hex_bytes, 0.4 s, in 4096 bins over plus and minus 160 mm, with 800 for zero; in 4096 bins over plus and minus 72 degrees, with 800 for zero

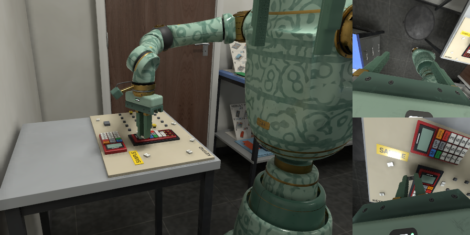R -90 317 773, -1 100 -1, -76 0 65, 16. L 152 22 394, 0 100 0, -38 0 93, 110. Base. Camera 372, 1 33 95, 100 -2 0

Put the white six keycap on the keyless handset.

44794E853802803A58E0C800800800800800800000800800800
